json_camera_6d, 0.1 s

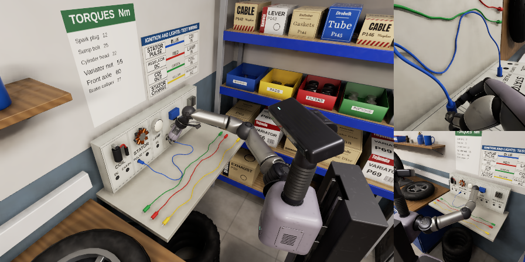R -135 51 1240, -34 36 87, -46 74 -49, 2, tips 14 30 104, 13 51 105, 6 38 53, -8 36 47. Base. Camera 810, 1 -83 -56
{"arm": {"position": [-0.135, 0.051, 1.240], "rotation": [0.818, 0.568, 0.089, -0.460, 0.740, -0.490], "gripper": 0.002, "thumb": [0.014, 0.030, 0.104], "index": [0.013, 0.051, 0.105], "middle": [0.006, 0.038, 0.053], "ring": [-0.008, 0.036, 0.047]}, "base": [0.000, 0.000, 0.000]}

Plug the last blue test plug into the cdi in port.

{"arm": {"position": [-0.131, 0.052, 1.238], "rotation": [0.818, 0.569, 0.088, -0.461, 0.740, -0.490], "gripper": 0.000, "thumb": [0.014, 0.039, 0.101], "index": [0.015, 0.043, 0.102], "middle": [0.006, 0.037, 0.053], "ring": [-0.008, 0.035, 0.048]}, "base": [0.000, 0.000, 0.000]}
